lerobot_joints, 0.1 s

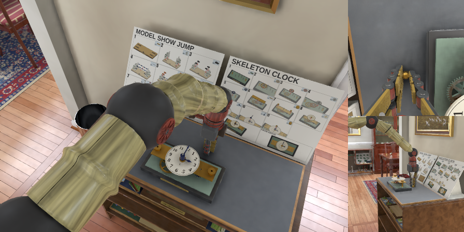R joints 9 48 26 58 0 47 82, 756 -110 35, 1 0 -100, -100 2 -1, 13. Torso joints 259. Base. Camera 200 -225 895, 58 27 -77, 44 -90 1
{"j1.pos": 8.7, "j2.pos": 47.7, "j3.pos": 26.1, "j4.pos": 58.4, "j5.pos": 0.1, "j6.pos": 47.0, "j7.pos": 82.3, "grip.pos": 10, "t1.pos": 259.4, "forward.pos": 0.0, "left.pos": 0.0, "turn_left.pos": 0.0}

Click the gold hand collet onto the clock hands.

{"j1.pos": 8.6, "j2.pos": 47.2, "j3.pos": 26.0, "j4.pos": 58.7, "j5.pos": 0.1, "j6.pos": 47.3, "j7.pos": 82.3, "grip.pos": 6, "t1.pos": 259.4, "forward.pos": 0.1, "left.pos": 0.0, "turn_left.pos": 0.0}
